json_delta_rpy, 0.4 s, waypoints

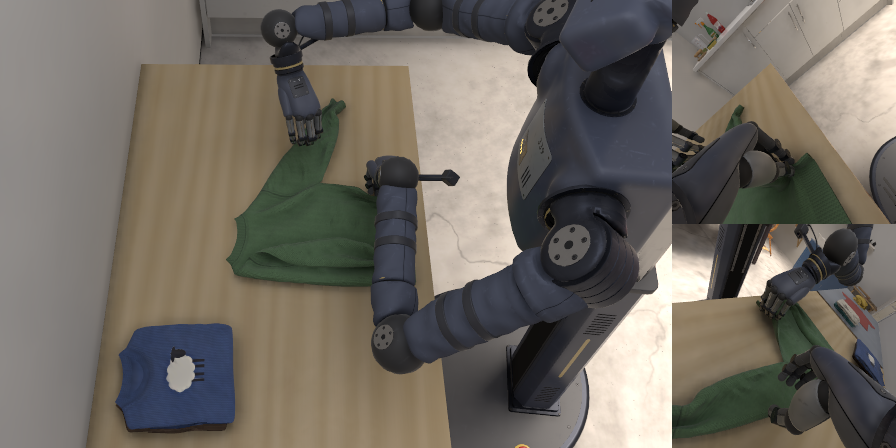R 506 -260 71, 0 0 -100, -50 87 0, 35, tips 15 22 124, 21 72 126, 4 72 125, -13 73 121, -28 75 109. L 317 -138 28, 0 4 -100, -11 99 4, 0, tips 16 -44 125, 22 -57 127, 2 -47 126, -13 -47 121, -28 -49 109. Base. Camera 407 780 1327, 1 -54 -84, -100 -9 4

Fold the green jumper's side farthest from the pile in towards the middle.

{"right": {"position": {"x": 18.8, "y": 54.0, "z": -3.2}, "rotation": {"roll": -0.2, "pitch": 0.2, "yaw": -8.3}, "thumb": {"thumb_x": -0.1, "thumb_y": 0.1, "thumb_z": 0.0}, "index": {"index_x": 0.0, "index_y": -0.1, "index_z": 0.0}, "middle": {"middle_x": -0.1, "middle_y": 0.3, "middle_z": -0.1}, "ring": {"ring_x": 0.0, "ring_y": 0.1, "ring_z": 0.0}, "little": {"little_x": 0.1, "little_y": 0.1, "little_z": 0.0}}, "left": {"position": {"x": 0.0, "y": 0.0, "z": 0.1}, "thumb": {"thumb_x": 1.9, "thumb_y": -30.4, "thumb_z": -13.2}, "index": {"index_x": -2.6, "index_y": 19.5, "index_z": -7.7}, "middle": {"middle_x": 2.4, "middle_y": 7.8, "middle_z": -4.2}, "ring": {"ring_x": 0.0, "ring_y": -0.4, "ring_z": 0.0}, "little": {"little_x": 0.2, "little_y": -0.3, "little_z": 0.0}}}
